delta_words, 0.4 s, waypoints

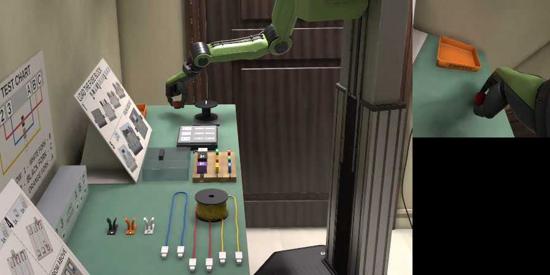R -124 678 2050, 1 100 0, -83 1 56, 18, tips 15 25 124, 15 70 125, 7 45 63, -10 43 56. Base. Camera 1527, -1 37 93, 100 2 0

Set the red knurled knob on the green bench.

R right 1 down 30 away 1 ccw 5 close 15t501509498i501490498m500500500r500500500 B500500500
